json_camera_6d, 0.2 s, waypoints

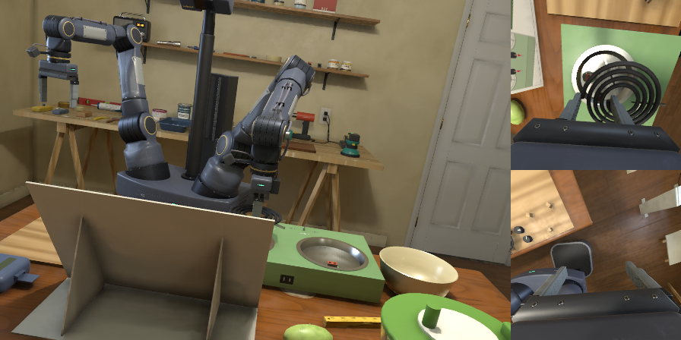R -626 -219 1274, -14 96 25, -93 -21 30, 110. L 1 124 1002, -14 96 24, 6 -24 97, 53. Base. Camera 502, 14 -96 -25
{"right": {"position": [-0.626, -0.219, 1.274], "rotation": [-0.343, 0.187, -0.921, -0.929, -0.211, 0.304], "gripper": 0.110}, "left": {"position": [0.001, 0.124, 1.002], "rotation": [-0.988, -0.152, 0.027, 0.063, -0.238, 0.969], "gripper": 0.053}, "base": [0.000, 0.000, 0.000]}

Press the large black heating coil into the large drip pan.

{"right": {"position": [-0.627, -0.219, 1.274], "rotation": [-0.352, 0.185, -0.918, -0.926, -0.215, 0.311], "gripper": 0.110}, "left": {"position": [0.070, 0.137, 0.991], "rotation": [-0.988, -0.150, 0.024, 0.060, -0.241, 0.969], "gripper": 0.043}, "base": [0.000, 0.000, 0.000]}
